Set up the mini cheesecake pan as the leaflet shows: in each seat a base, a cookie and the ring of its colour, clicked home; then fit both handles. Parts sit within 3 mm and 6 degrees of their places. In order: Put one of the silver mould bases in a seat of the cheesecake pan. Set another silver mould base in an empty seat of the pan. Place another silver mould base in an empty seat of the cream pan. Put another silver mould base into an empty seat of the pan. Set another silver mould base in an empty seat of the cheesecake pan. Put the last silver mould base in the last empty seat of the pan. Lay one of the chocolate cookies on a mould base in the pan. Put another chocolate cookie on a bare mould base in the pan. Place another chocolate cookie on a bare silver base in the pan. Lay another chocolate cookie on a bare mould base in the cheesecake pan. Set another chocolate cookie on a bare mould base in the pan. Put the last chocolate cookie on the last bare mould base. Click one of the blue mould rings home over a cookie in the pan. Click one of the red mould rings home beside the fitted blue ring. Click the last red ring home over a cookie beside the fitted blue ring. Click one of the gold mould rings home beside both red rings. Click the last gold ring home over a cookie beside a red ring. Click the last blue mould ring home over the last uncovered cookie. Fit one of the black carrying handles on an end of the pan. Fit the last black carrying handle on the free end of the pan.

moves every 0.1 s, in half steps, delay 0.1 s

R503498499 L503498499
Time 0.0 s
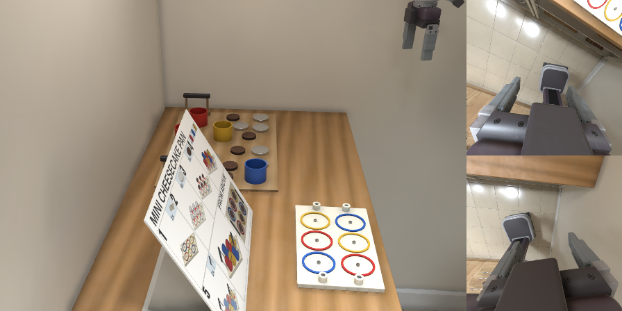C528 R628615612500600500480500598094e671510585 L631630447501600500480500598094e674519459

B500498503
B501494509
B503488518
B505481528
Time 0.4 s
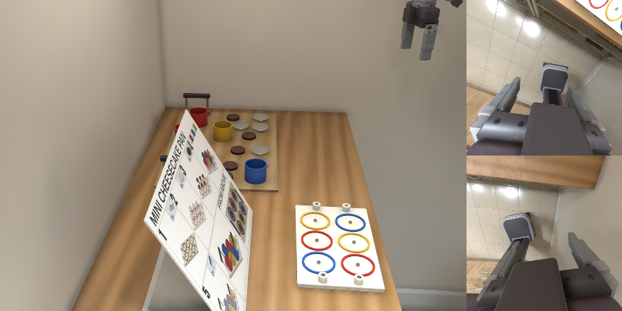C528 R626614612500600500479500598094e670510586 L633630447501600500478500598094e675519459

B507475538
B508470546
B509465555
B511460562
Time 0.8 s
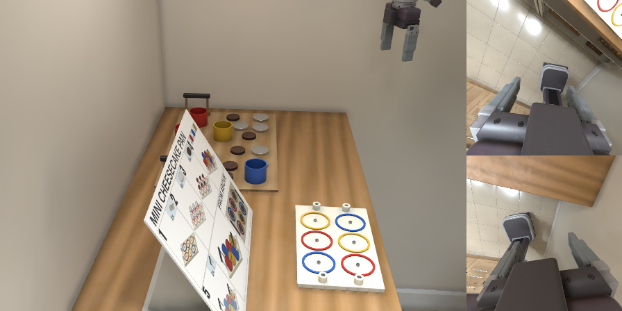C528 R610615609500600500467500595094e658510588 L636630446501600500467500594094e677519463

B513456568
B514452573
B514450577
B515448581
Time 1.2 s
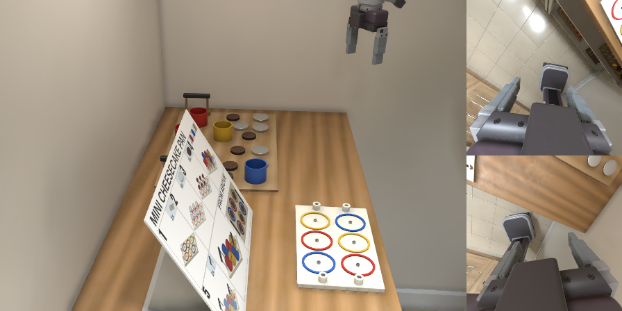C528 R585615601500600500449500586094e637510590 L644630446501600500448500586094e680519470

B516447583
B517446584
B516446582
B515447581
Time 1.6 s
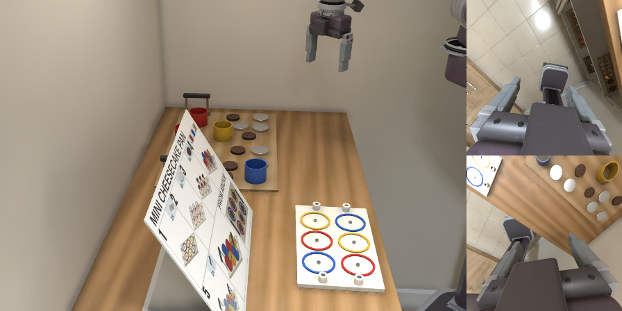C528 R558615584500600500429500571094e611510586 L652630448501600501429500570094e681519480

B515449580
B515452575
B514454571
B512458564
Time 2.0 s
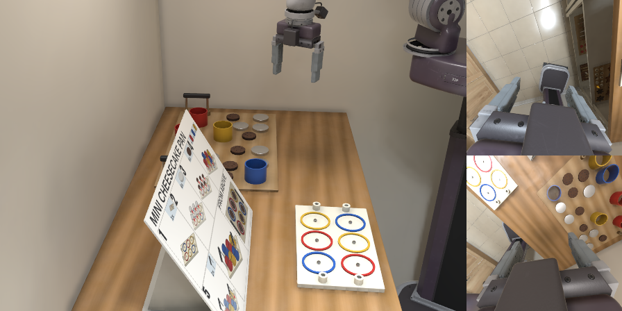C528 R537615563500600500415500553094e588510576 L660630452501600501415500552094e681519490

B510462558
B508468550
B507473543
B506478534
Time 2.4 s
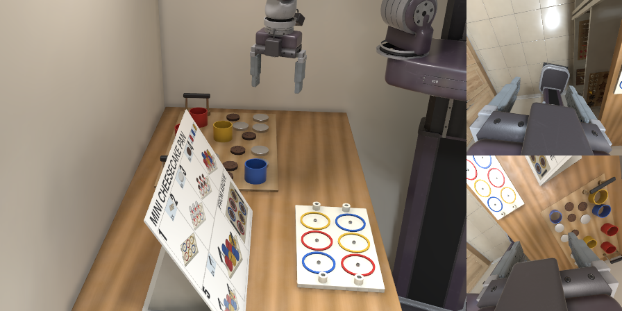C528 R525615545500600500408500538094e573510566 L664630456501600501407500538094e679519497

B504484524
B502491514
hold
hold
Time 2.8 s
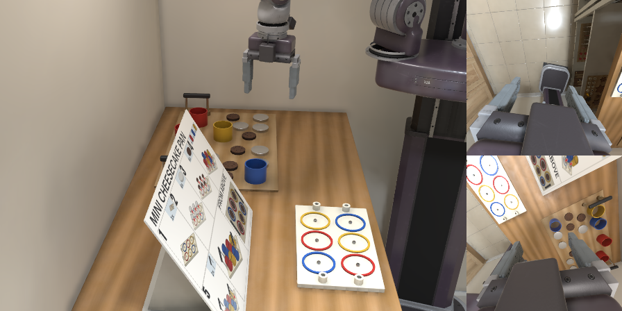C528 R521615537500600500405500532094e567510560 L666630457501600501405500532094e678519500

hold
hold
hold
hold
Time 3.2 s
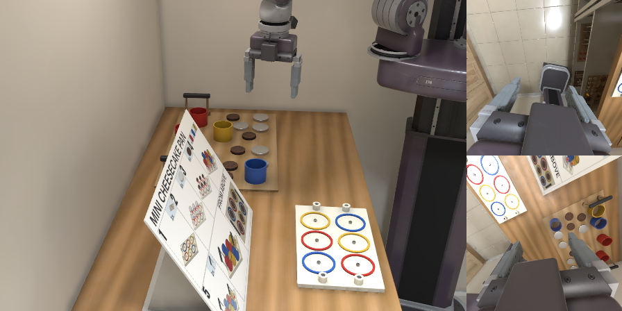C528 R522615537500600500405500533094e567510560 L667630457500600501405500532094e678519500

hold
hold
R503514514500500500467
R500534529
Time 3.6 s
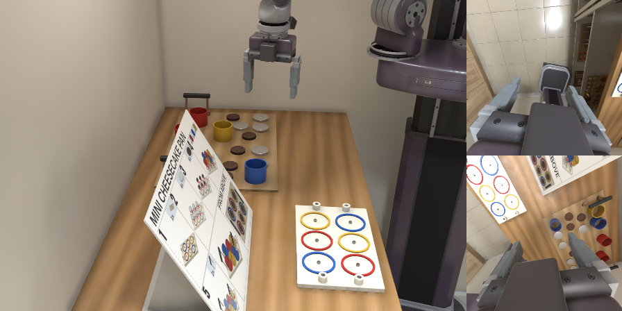C528 R522615537500600500405500533094e567510560 L666630457500600501405500532094e678519500

R498558544
R496574557499502502500
R497586567
R497588570
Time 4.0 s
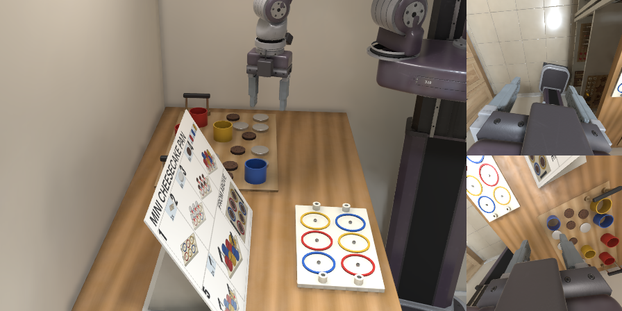C528 R521629547500600500406500533061e560514562 L666630457500600501405500532094e678519500

R497588570502502501500
R497588567
R497590567
R497590567501502503500
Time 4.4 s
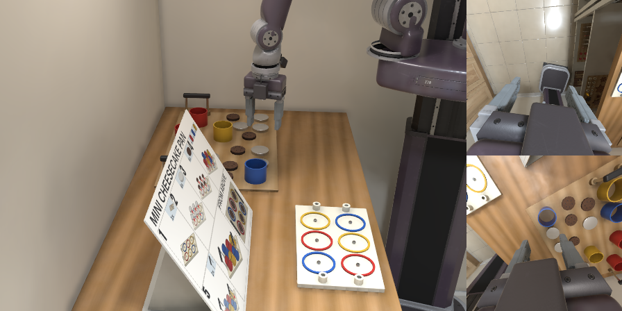C528 R520648561501600500406501534061e548525566 L666630457500600501405500532094e678519500

R497582560
R498574551
R500558536
R500542522
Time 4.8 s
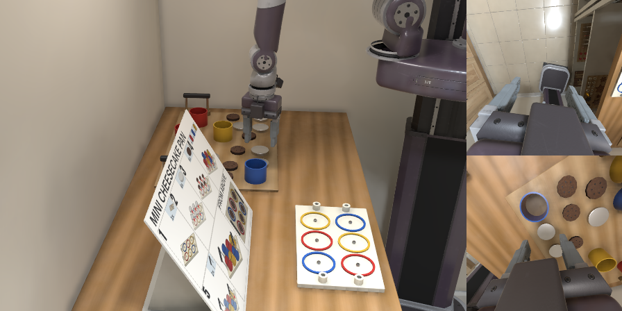C528 R519666573500600500406500535061e537539573 L666630457500600501405500532094e678519500

R501524510500502500500
R502510504500502500500
hold
hold
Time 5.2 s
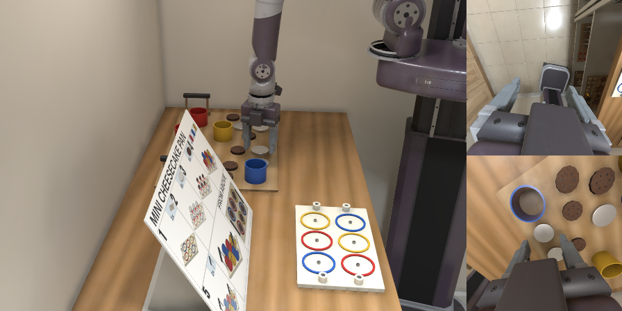C528 R519671575500600500407500536061e534545575 L666630457500600501405500532094e678519500

hold
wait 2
R503496502
hold
R503496502
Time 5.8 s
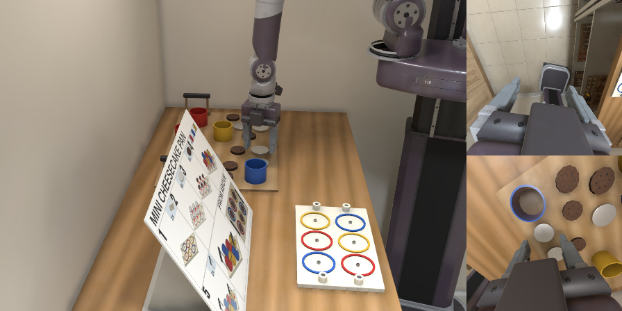C528 R519670575500600500407500536061e534545575 L666630457500600501405500532094e678519500

hold
hold
R504516501
R504534501
R503540499
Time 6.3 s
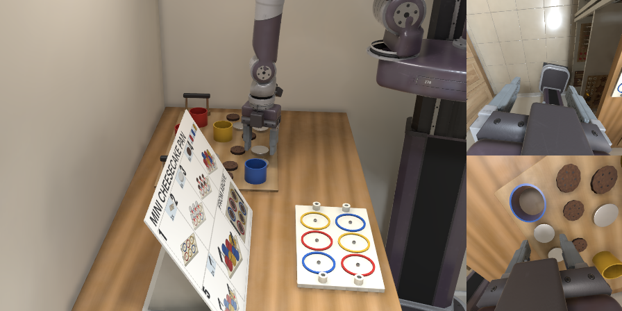C528 R519673575500600500407500536061e534546575 L666630457500600501405500532094e678519500

R502536501
R502528501
R502518501
R504510501
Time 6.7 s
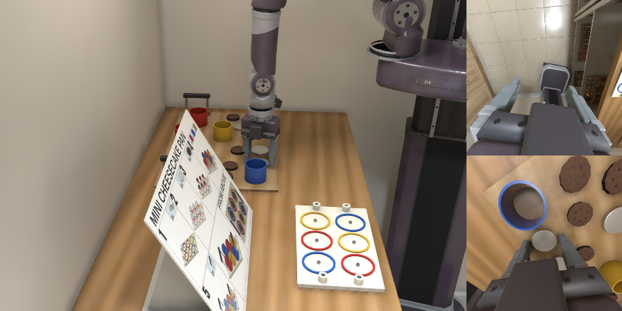C528 R519680575501600500407500536061e531554575 L666630457500600501405500532094e678519500

hold
hold
R502498501
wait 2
R503498502500500500484
hold
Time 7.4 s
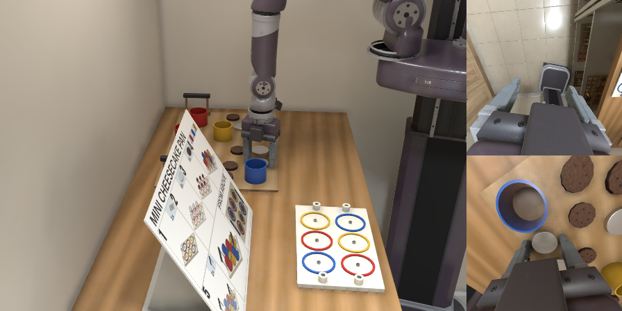C528 R519681574500600500407500536061e530555575 L666630457500600501405500532094e678519500

hold
hold
R502498501499500502494
hold
hold
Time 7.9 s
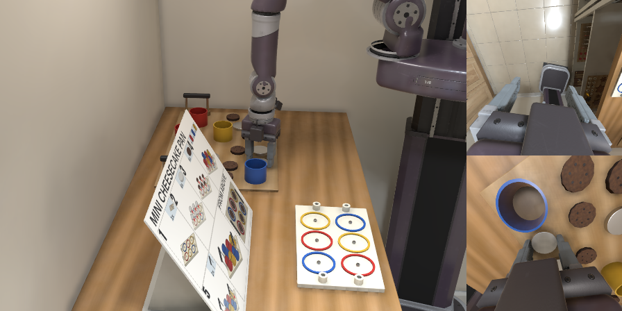C528 R519682575500600500407500536050e530555575 L666630457500600501405500532094e678519500

R502486501500500500500
R502472501
R502452501
R506436499
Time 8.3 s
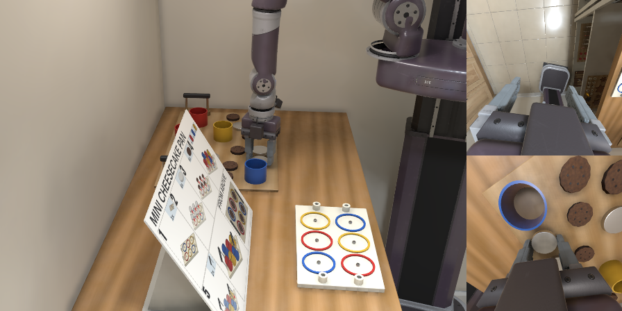C528 R519679574500600500407500536050e531553575 L666630457501600501405500532094e678519500

R507418486
R511414464
R518436436
R524468413
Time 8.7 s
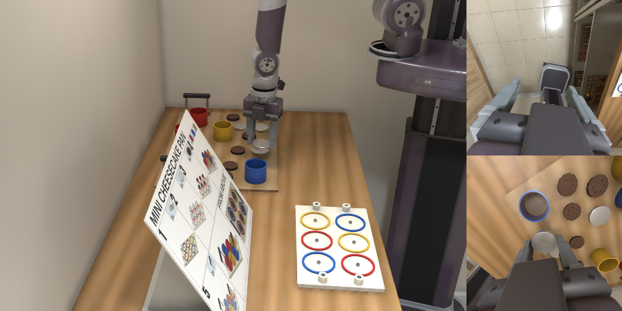C528 R520663571499600500407499536050e538538572 L666630457500600501405500532094e678519500

R526494398
R528508396
R529512394
R529512397
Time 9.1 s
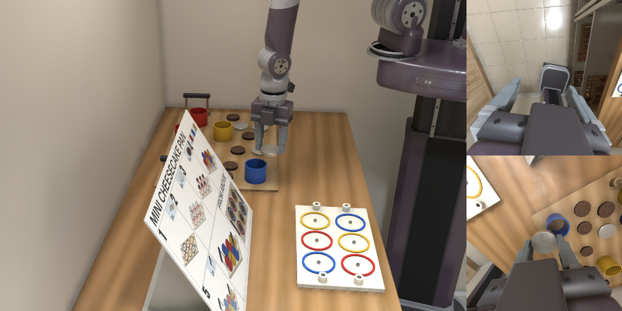C528 R525660551500600501407499536050e543536557 L666630457501600501405500532094e678519500

R530512395
R530512395
R529512394
R529512394
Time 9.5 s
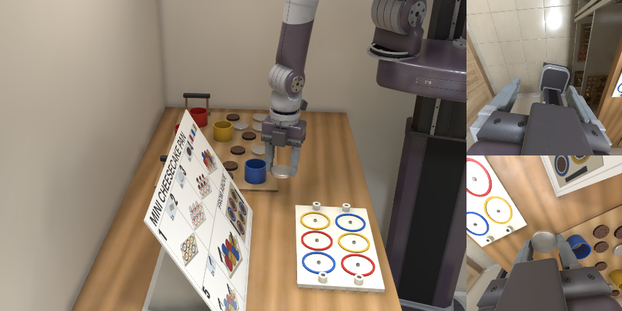C528 R530663529500600501407499536050e549540541 L666630457500600501405500532094e678519500

R529514394
R529514394
R528512396
R529512394
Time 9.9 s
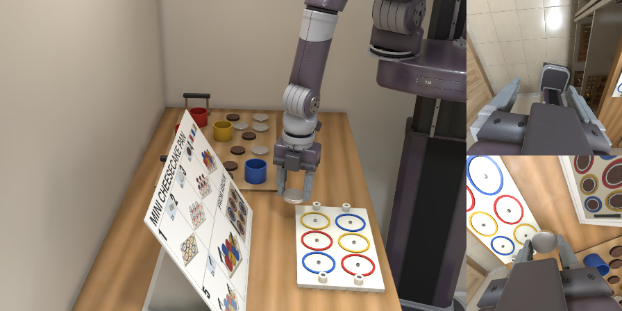C528 R536666507500600501407499536050e556546527 L666630457500600501405500532094e678519500

R529514394
R529514394
R526516402
R523518414
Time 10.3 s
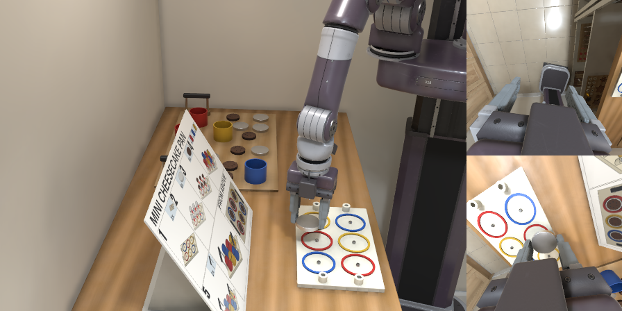C528 R541669484500600501407500536050e563554516 L666630457500600501405500532094e678519500

R517522437
R513524458
R506522480
R502514494
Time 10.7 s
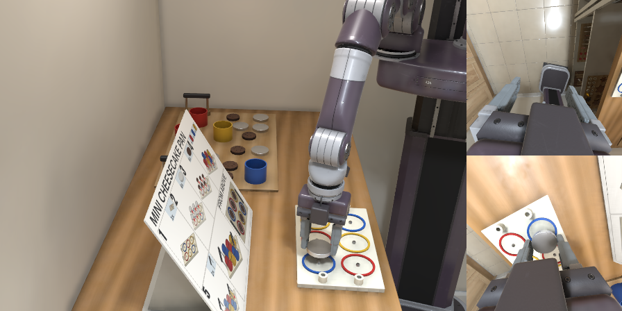C528 R545674470500600501407500536050e566564510 L666630457500600501405500532094e678519500

R502506501
hold
R502500501
hold
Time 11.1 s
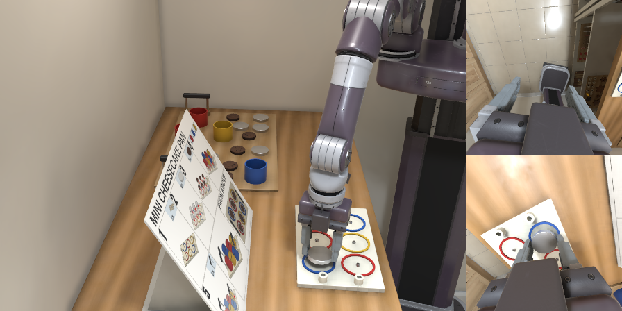C528 R545676469500600500407500536050e567566510 L666630457500600501405500532094e678519500

hold
hold
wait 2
R499498504
hold
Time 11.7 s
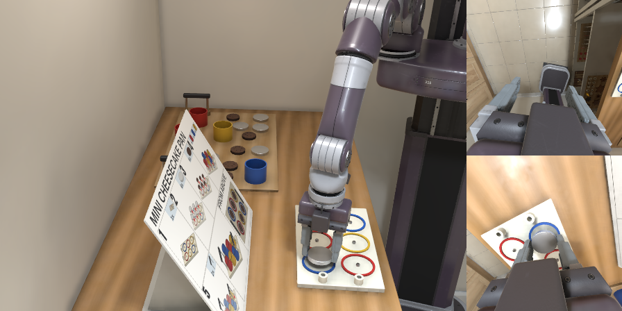C528 R545677469500600500407500536050e567567510 L666630457500600501405500532094e678519500

hold
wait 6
R502502501
R501508498
R499512497
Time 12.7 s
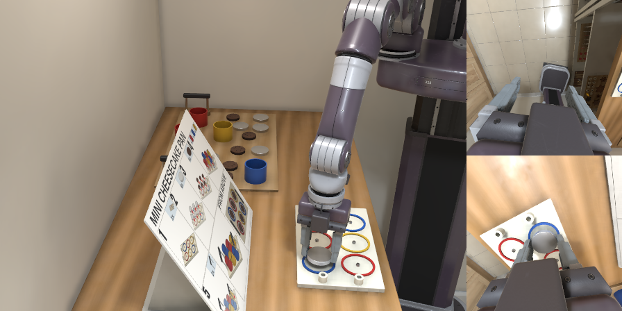C528 R545677469500600500407500536050e566567510 L666630457500600501405500532094e678519500

R498510496
R500508500
R502506501
hold
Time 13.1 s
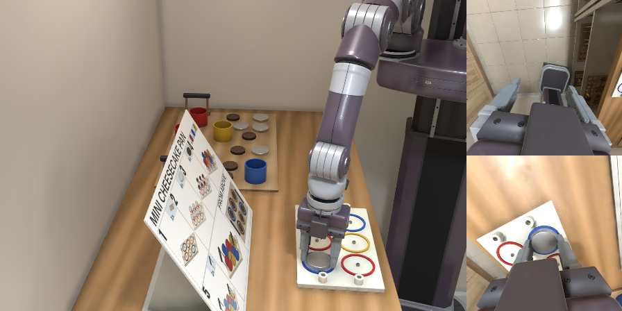C528 R544680469500600500407500536050e566570510 L666630457500600501405500532094e678519500

hold
hold
R501498503500500500511
hold
hold
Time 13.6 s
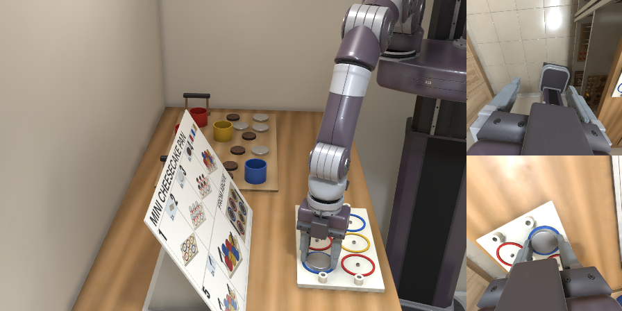C528 R544680469500600500407500536061e566571510 L666630457500600501405500532094e678519500

hold
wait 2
R502488501
R501478503
R500462512500502500500
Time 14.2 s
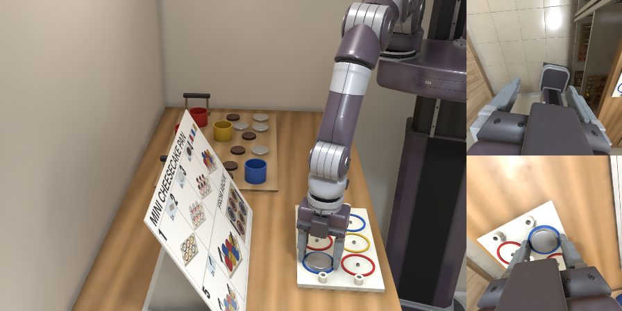C528 R544679469500600500407500536061e566570510 L666630457500600501405500532094e678519500

R497452527500504500500
R490454556500508500500
R484464583500510500500
R482478601500510500500
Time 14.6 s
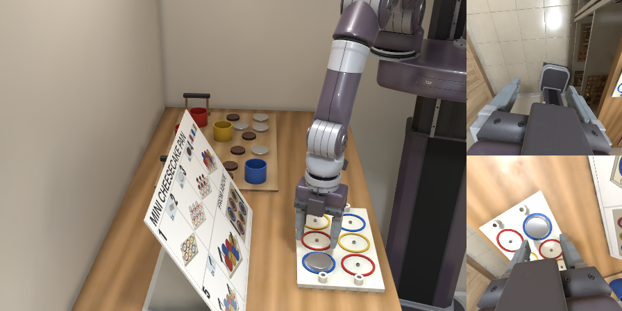C528 R543670477500600499408500539061e565559513 L666630457500600501405500532094e678519500

R480488607503510499500
R479494608503510499500
R480494607503510499500
R482496608500510500500
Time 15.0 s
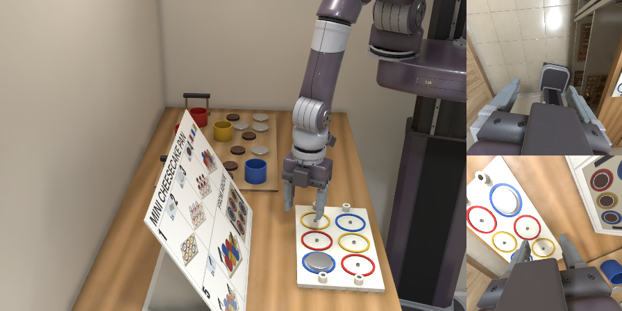C528 R539668498500600500411500546061e559549522 L666630457500600501405500532094e678519500

R481496609500510500500
R479496608502510501500
R479494608502510501500
R481494609503510499500e459486559 Le498504499
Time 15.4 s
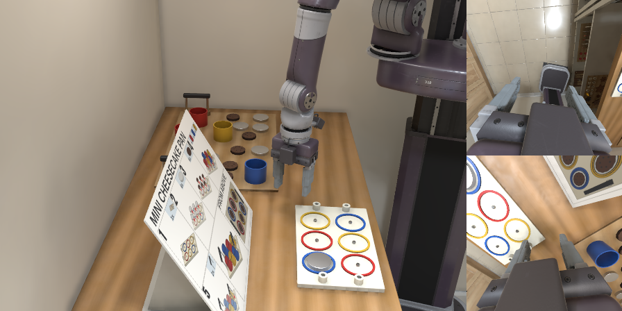C528 R534668521500600499415500552061e552544534 L666630457500600501405500532094e678519500

R480496607503510499500
R480496607502510501500
R480496607502510501500
R481496605500510500500
